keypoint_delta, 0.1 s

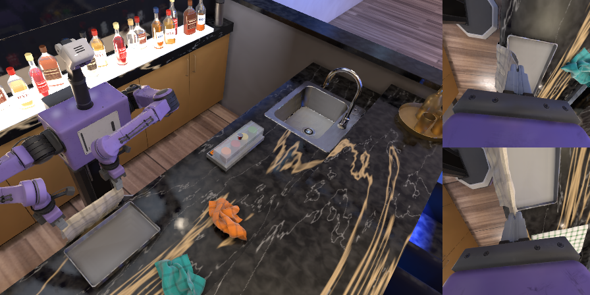R -487 1052 554, 14 99 1, 75 -9 -65, 3. L -328 1050 734, 7 100 -6, 75 -10 -66, 3. Base. Camera 1261, 6 73 68, 100 -8 0

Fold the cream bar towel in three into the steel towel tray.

R519505489508499484500498490 L515505487512497489506500494 B500500500
